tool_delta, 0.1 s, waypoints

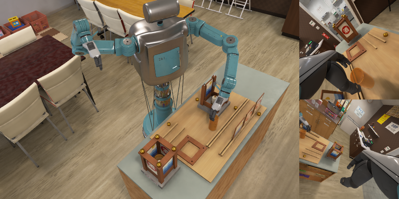R -347 746 984, 1 100 -1, 42 -1 -91, 20, tips 15 22 124, 15 71 126, 7 43 74. L 307 1145 916, 0 100 1, 59 -1 81, 70, tips 15 -4 125, 21 -89 126, 4 -90 126. Base. Camera 2101, -7 73 68, 100 10 0

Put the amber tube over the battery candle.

R500500500501500500501t500500500i501500500m499500499 L500500507500499500499t500500500i500500500m500500500 B500500500
